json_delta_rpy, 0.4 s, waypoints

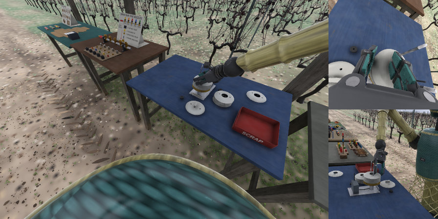R 768 62 149, 43 58 -69, 89 -39 23, 43. Base. Camera 121 30 558, 60 26 -76, 40 -92 0

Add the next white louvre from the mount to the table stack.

{"arm": {"position": {"x": 0.5, "y": 0.0, "z": 29.8}, "rotation": {"roll": -0.1, "pitch": 0.0, "yaw": 0.0}, "grip": 0.33}}
